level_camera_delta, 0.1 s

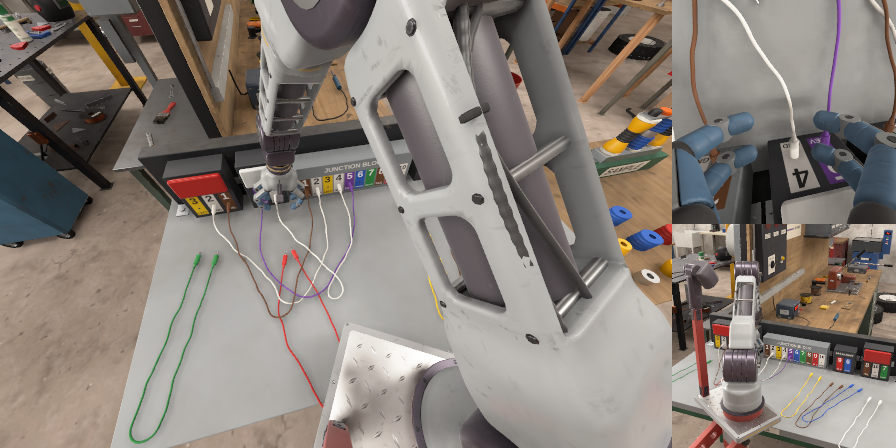R -169 523 442, -18 98 5, -97 -17 -18, 55, tips 19 -35 136, 18 36 136, -18 36 136, -18 -36 136. Base. Head 16 55. Camera 594, 0 82 57, 100 0 0

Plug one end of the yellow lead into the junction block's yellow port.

R529489496500500498501t500500500i500501500m500500500r500500500 B500500500
